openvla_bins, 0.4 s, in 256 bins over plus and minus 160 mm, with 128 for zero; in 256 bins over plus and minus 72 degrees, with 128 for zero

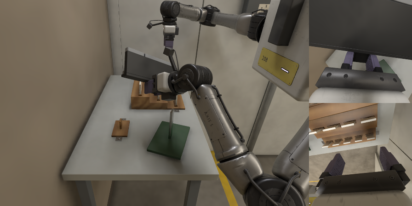R 72 -302 992, -2 87 50, -2 -50 86, 94. L -7 -48 641, -68 11 73, 73 11 67, 33. Base. Camera 474, 2 -87 -50

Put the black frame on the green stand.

128 128 128 128 128 128 255 146 131 120 158 107 125 1 128 128 128
